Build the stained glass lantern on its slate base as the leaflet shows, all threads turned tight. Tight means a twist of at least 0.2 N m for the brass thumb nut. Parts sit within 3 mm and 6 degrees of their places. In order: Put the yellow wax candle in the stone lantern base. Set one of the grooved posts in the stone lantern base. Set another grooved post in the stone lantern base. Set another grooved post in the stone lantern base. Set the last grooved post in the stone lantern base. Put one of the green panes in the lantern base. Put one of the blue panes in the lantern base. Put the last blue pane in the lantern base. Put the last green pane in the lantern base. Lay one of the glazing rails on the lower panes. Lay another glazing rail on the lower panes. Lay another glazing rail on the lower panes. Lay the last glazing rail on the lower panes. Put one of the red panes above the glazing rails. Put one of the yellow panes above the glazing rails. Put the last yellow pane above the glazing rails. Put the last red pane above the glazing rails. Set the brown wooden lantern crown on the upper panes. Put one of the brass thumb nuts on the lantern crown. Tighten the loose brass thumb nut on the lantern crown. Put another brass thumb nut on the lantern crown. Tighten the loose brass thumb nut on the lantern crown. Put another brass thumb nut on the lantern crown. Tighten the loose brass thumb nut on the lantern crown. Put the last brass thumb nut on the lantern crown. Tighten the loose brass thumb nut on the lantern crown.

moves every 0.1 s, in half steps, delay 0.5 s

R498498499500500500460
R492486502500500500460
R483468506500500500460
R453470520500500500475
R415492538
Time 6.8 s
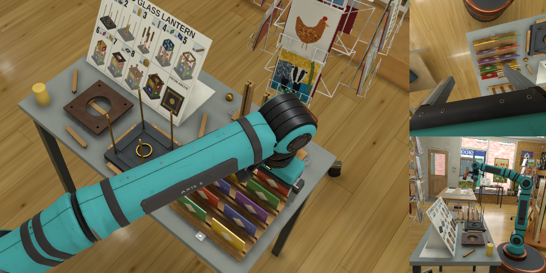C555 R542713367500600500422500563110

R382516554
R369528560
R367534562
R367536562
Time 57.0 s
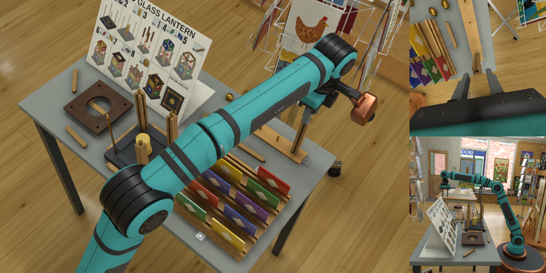C555 R582742437500600500564500577038

R496496501
R496496501
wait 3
R496512499
R496530499
R496546499
R496550499
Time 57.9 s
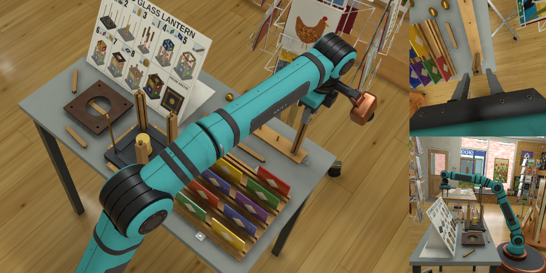C555 R581742437500600500564500577038

R496542499
R496530499
R498514499
hold
hold
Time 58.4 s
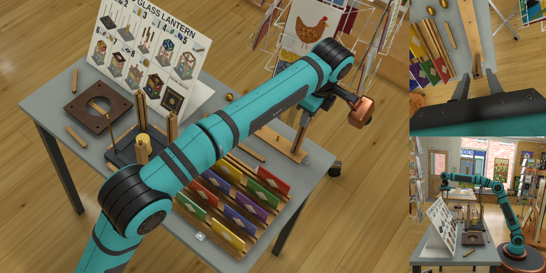C555 R581748437500600500564500577038

R498498500500500500463
hold
hold
hold
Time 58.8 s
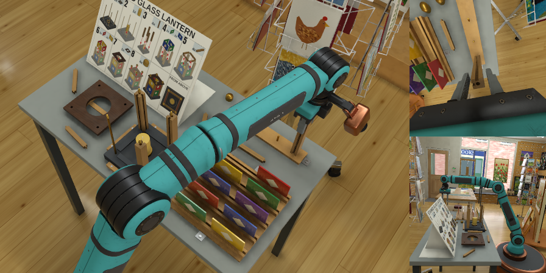C555 R581754437500600500564500577038

hold
hold
R496476499
R496450499
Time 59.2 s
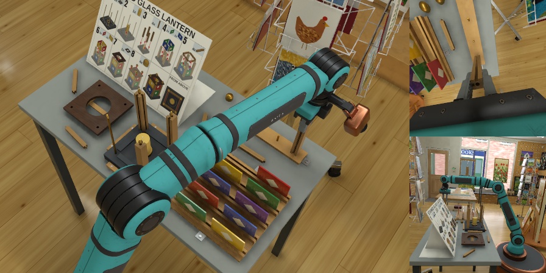C555 R581754437500600500564500577022

R494410500
R491382498500496500500
R476366494500486500500
R456364490500472500500
R426376484500454500500
R400394478500438500500
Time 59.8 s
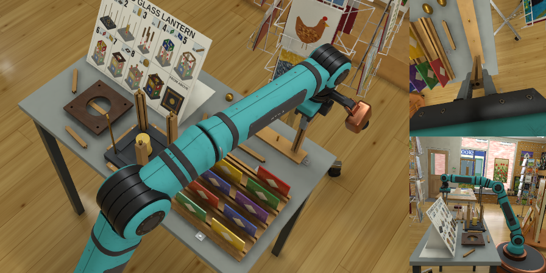C555 R581747437500600500564500577022

R378424473500424500500
R365444470500416500500
R358464469500412500500
R356472470500410500500
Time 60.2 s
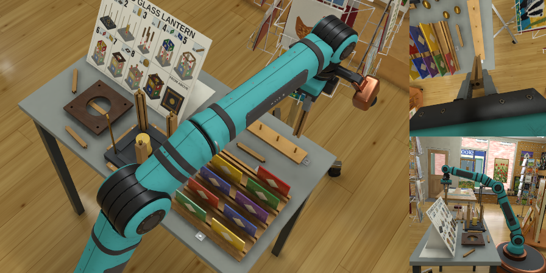C555 R574723435500600500551500586022

R353476473500408502500
R354476477500408502500
R355476481500408502500
R354474485500406500500
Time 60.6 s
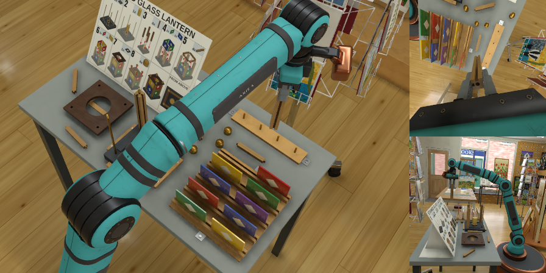C555 R551712430500600500502500600022

R353474489500406502500
R352472494500406502500
R353474498500408502500
R354472500500408502500
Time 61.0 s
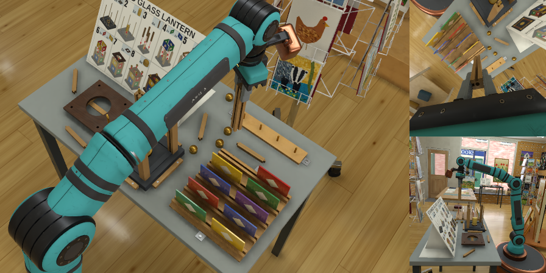C555 R525708426500600500446501584022

R354472503500408502500
R354470510500406502500
R355472514500406502500
R356472517500408502500
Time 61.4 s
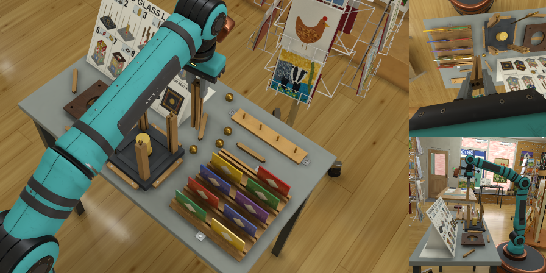C555 R498704425501600499408501538022

R361476520501408504500
R371484522500412502500
R409508516499428502500
R451528508499450502500
